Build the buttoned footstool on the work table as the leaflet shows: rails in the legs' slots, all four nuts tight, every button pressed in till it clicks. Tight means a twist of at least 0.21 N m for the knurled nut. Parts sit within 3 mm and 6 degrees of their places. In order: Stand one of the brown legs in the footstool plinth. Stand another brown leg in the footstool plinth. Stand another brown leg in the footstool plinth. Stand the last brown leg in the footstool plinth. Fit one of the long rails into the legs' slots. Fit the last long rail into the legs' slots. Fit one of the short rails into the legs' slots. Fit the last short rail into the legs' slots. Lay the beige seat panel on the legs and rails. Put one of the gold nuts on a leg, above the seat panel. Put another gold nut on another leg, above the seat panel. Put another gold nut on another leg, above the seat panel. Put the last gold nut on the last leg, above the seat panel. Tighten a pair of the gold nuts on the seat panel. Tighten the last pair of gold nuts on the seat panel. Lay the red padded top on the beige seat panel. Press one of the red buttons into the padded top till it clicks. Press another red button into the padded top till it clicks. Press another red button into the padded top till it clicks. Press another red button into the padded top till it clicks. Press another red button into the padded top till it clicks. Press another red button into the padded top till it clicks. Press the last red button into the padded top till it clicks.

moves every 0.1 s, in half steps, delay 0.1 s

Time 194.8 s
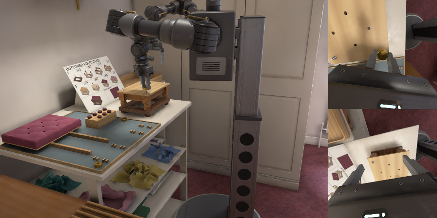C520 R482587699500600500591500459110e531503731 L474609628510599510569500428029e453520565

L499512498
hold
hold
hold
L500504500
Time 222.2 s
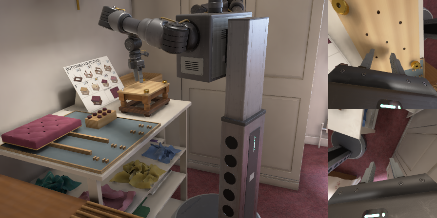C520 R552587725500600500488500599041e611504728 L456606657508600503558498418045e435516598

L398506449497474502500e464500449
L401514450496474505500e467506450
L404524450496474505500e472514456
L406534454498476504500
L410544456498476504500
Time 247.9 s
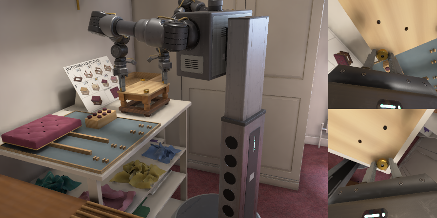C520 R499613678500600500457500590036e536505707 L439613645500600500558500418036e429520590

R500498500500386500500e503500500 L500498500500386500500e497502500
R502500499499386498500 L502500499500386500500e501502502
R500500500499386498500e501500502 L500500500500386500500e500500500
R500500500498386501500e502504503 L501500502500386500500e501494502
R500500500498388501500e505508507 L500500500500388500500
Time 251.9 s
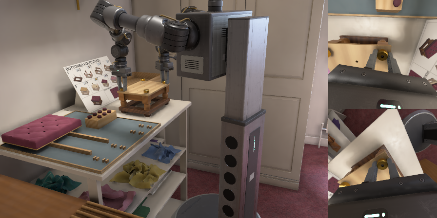C520 R499613678500600500551500414029e540518714 L439613645500600500434500575029e433510593

R499498498500614500500 L500498500500614497500
R499498498501606502514 L500498500500606500515
R499498498501566502507 L500498500500568500507
R499498498500526500500 L500498500500526500500
hold
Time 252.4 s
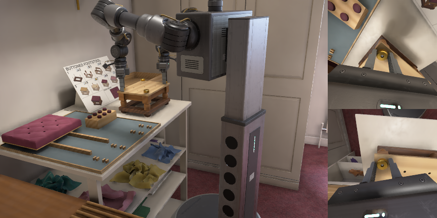C520 R499613678500600500482500402036e540521715 L439613645500600500500500600037e434508594

hold
hold
hold
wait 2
R500500500498454501500e502486499 L500500500500454500500
R500500500498408501500 L500500500500408500500
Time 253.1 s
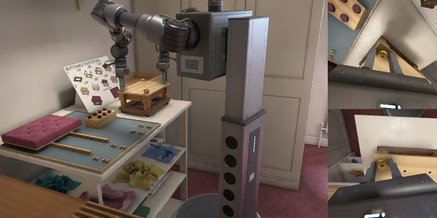C520 R499613678500600500485500401036e540521715 L439613645500600500497500600036e434508594

R500498500500388500500 L500500500500388500500
R500498500500386500500 L502500499500386500500
R500500500500386500500 L499500498500386500500
R502500499500386500500e495482493 L502500499500386500500
R502500499500386500500 L501500502500388500500
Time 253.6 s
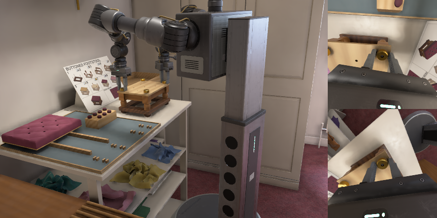C520 R498613678500600500577500436036e540517714 L439613645500600500413500549036e431514591

R500500500500388500500 L500500500500388500500
R500500500500388500500e498478494 L500500500500386500500
R500500500498386501500 L500500500500386500500
R500498500500386500500 L500500500500388500500e500500500
R500498500500386500500 L502500499500388500500
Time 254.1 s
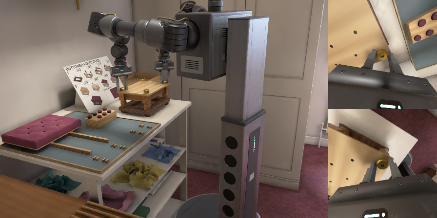C520 R498613678500600500594500534036e539512712 L439613645500600501414500450036e429521590

R500500500500388500500 L503498500500388500500e502498503
R501500502500388500500 L502500499499386498500e501500502
R500500500498386501500 L500498500500386500500e503496505
R500500500498386501500 L500500500500388500500e501498502
R500498500500386500500 L500500500500386500500
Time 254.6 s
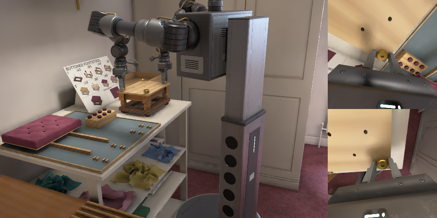C520 R498613678500600500508500600036e537507709 L439613645500600500509500400036e429520590

R502498499500386500500e492478486 L500500500500386500500e501500502
R502500499500386500500 L500500500500386500500e502498503
R500500500500388500500e500498500 L500498500500386500500e504494502
R500500500500386500500 L502500499500386500500e500500500
R500500500498386501500 L500498500500386500500e502498503
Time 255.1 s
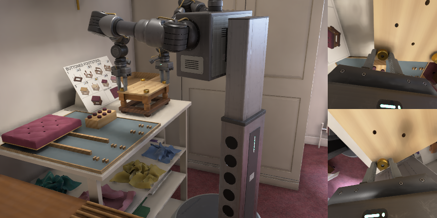C520 R499613678500600500418500557036e536504707 L439613645500600500591500458036e429520590

R500500500500386500500e503506505 L500500500500386500500e500504500
R502500499500388500500 L500500500500388500500e500500500
R500500500499388498500 L502500499500388500500e499502498
R500498500500394500500 L500498500500394500500
R502500499500432500500 L502500499500432500500
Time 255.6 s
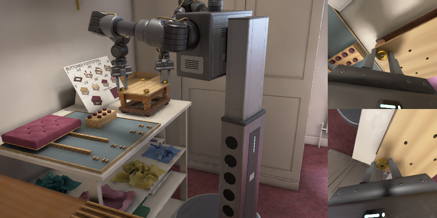C520 R499613678500600500408500460036e536503706 L439613645500600500583500555036e429521590

R500498500500474500500 L499500498500474500500
hold
R501500502500500500488 L500500500500500500488
R500500500
hold
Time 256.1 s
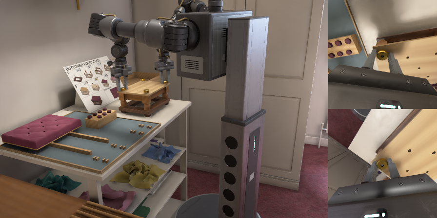C520 R499613678500600500413500450029e536503706 L439613645500600500576500565030e429522590

hold
R499500498500508500500 L500500500500508500500
R499500498500546500492 L500500500500546500492
R499500498500588500500 L500500500500588500500e505478504
R499500498500610500500 L500500500500610500500
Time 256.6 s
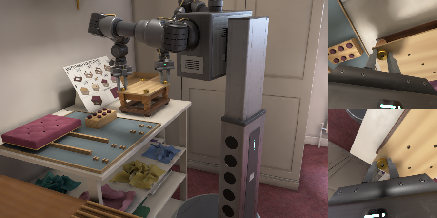C520 R499613678500600500402500480029e537504707 L439613645500600500593500537029e429520590

R499500498500614500500 L500500500500614500500
R499500498500614500500 L500500500500614500500e508472504
R499500498500614500500 L500500500500614500500
R500500500500614500500 L500500500500614500500
R500500500500614500500e503514508 L500500500500614500500e513472508
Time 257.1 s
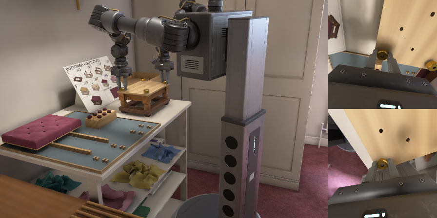C520 R499613678500600500433500575029e538510710 L439613645500600500579500438029e431514591

R499500498500614500500 L500500500500612500500
R499500498500614500500 L500500500500614500500e505490504
R500500500500612500500 L500500500500614500500
R502500499500614500500 L500500500500614500500e500500500
R502500499500614500504 L500500500500612500500
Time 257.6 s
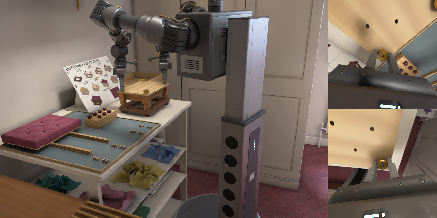C520 R498613678500600500531500595029e539514712 L439613645500600500486500401029e433510593

R500500497500612500500e501512504 L500500500500612500500e500502500
R500498497500614500500 L500500500500614500500e499500498
R500498497500614500500 L500500500500614500500e499502498
R500498497500612500500 L500500500500612500500e500500500
R500498497500614500500 L500498500500614500500e498500497
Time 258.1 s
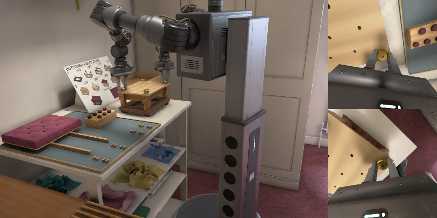C520 R499613678500600500595500532029e540517714 L439613645500600500412500452029e433510593

R500498497500614500500 L500498500500614500500e498506501
R500498497500612500500e498494497 L500498500502612499500
R499498498500612500500 L500498500502614499500e500498500
R499498498500614500500 L500498500502614499500e500500500
R499498498500614500500e501506502 L500498500500614500500e500500500
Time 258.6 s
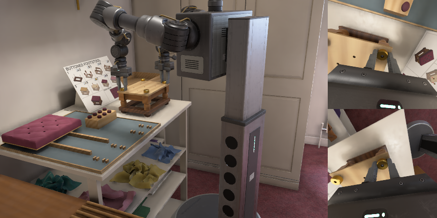C520 R499613678500600500568500426029e540519714 L439613645500600500420500560029e433510593

R499498498500612500500e498490497 L501498502500612500500
R499498498500614500500 L501498502500612500500e506490505
R499498498500606500514 L500498500500606500514
R499498498498568501507 L500498500500568500507
L500498500500526500500
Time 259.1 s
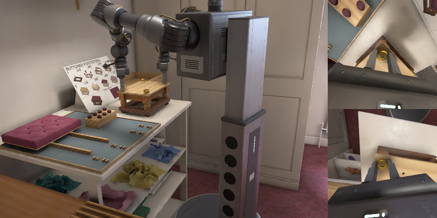C520 R499613678501600500487500401029e540519714 L439613645500600500495500600029e434509594

hold
hold
hold
R500500500
hold
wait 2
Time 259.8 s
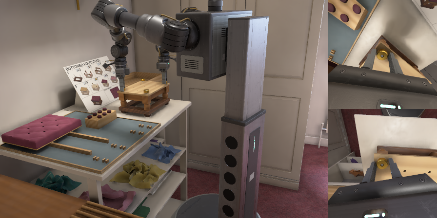C520 R499613678500600499483499402036e541520715 L439613645500600500500500600036e434508594

hold
R500500500500454500500e497486495 L500500500500454500500
R500500500500408500500 L500500500500408500500
R500500500500388500500 L500500500500388500500
R500500500500388500500 L502500499500388500500
R500498500500388500500e493482490 L500500500500386500500
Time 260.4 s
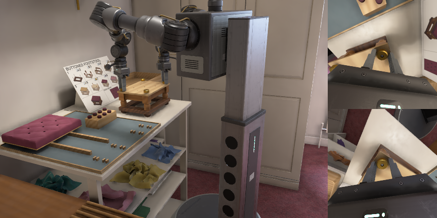C520 R498613678500600500553500415036e540517714 L439613645500600500433500574036e432513592

R502498499500386500500 L502500499500386500500
R502500499500386500500 L500500500500388500500e491516491
R500500500500386500500e498478494 L500500500500386500500
R500500500498386501500 L501500502500386500500
R500498500500388500500 L502500499500388500500
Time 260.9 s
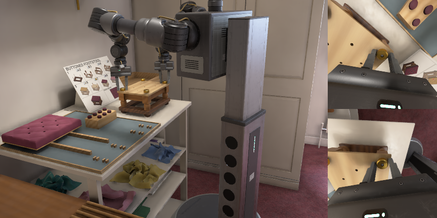C520 R499613678500600500600500504036e539512712 L439613645501600500402501479036e429519590

R500500500500388500500e496482491 L500500500498388501500e494514499
R500500500500386500500 L500500500498386501500e500500500
R500498500500386500500 L500500500500386500500e502496503
R502498499498386501500 L502498499500386500500e500498500
R500500500498386501500 L502500499500386500500e499502498
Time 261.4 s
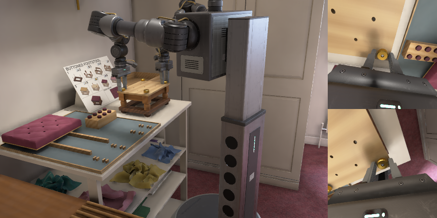C520 R499613678500600500548500588036e537507709 L439613645500600500469500405036e429520590

R500500500500388500500 L500500500500388500500e501500502
R500500500500386500500 L500500500500386500500e501500502
R500498500500386500500 L500498500500386500500e502496503
R502500499500386500500e502504503 L502500499500388500500
R500500500500386500500 L500498500500386500500e501500502
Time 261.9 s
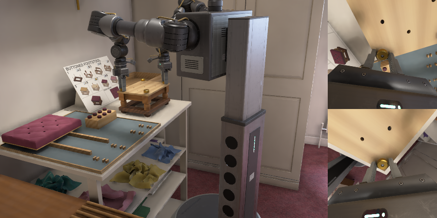C520 R498613678500600501448500586036e536504707 L439613645500600500566500425036e429520590

R501502502500386500500 L500502500500386500500e501502502
R500498500500388500500e503504505 L501498502500388500500e502494503
R502500499499386498500 L502500499500386500500e501500502
R500500500499388498500 L500498500500386500500e501498502
R500500500500386500500 L500500500500386500500e499500498
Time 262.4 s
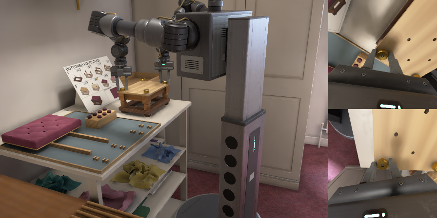C520 R499613678500600500400500499036e536504707 L439613645500600500598500519036e429520590

R500500500498394501500 L500500500500394500500
R500498500500432500500 L502500499500434500500
R501498502500474500500 L500500500500474500500
hold
R500500500500502500481 L500500500500500500481
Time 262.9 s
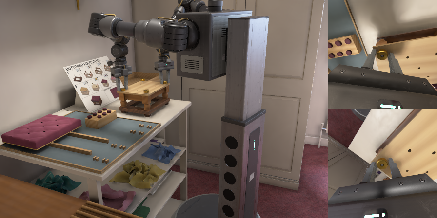C520 R499613678500600500414500450036e536502706 L439613645500600500576500565036e429522590

hold
R499500498500500500500
hold
R499500498500508500500 L500500500502508499500
R499500498500546500500 L500500500502546499500
